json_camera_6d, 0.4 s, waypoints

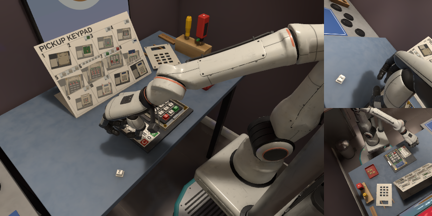R -131 94 749, -7 67 74, -97 -21 9, 10, tips 24 44 154, 25 89 157, 9 62 105, -14 57 94, -30 55 85. Base. Camera 1542, 1 -69 -73
{"arm": {"position": [-0.131, 0.094, 0.749], "rotation": [-0.220, 0.714, -0.664, -0.973, -0.211, 0.095], "gripper": 0.010, "thumb": [0.024, 0.044, 0.154], "index": [0.025, 0.089, 0.157], "middle": [0.009, 0.062, 0.105], "ring": [-0.014, 0.057, 0.094], "little": [-0.030, 0.055, 0.085]}, "base": [0.000, 0.000, 0.000]}

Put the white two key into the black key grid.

{"arm": {"position": [-0.137, 0.173, 0.700], "rotation": [-0.176, 0.710, -0.681, -0.980, -0.190, 0.055], "gripper": 0.010, "thumb": [0.024, 0.044, 0.154], "index": [0.025, 0.089, 0.157], "middle": [0.009, 0.062, 0.106], "ring": [-0.014, 0.057, 0.094], "little": [-0.030, 0.055, 0.085]}, "base": [0.000, 0.000, 0.000]}
